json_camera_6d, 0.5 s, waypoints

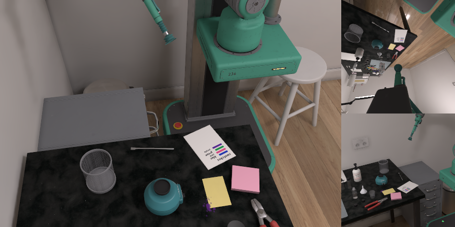R 1 -176 813, 51 85 12, 72 -49 48, 40. Camera 1571, 0 -67 -74
{"arm": {"position": [0.001, -0.176, 0.813], "rotation": [-0.471, 0.161, 0.867, 0.722, -0.494, 0.484], "gripper": 0.040}}

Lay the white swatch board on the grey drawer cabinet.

{"arm": {"position": [0.010, -0.157, 0.827], "rotation": [-0.533, 0.110, 0.839, 0.712, -0.476, 0.515], "gripper": 0.040}}
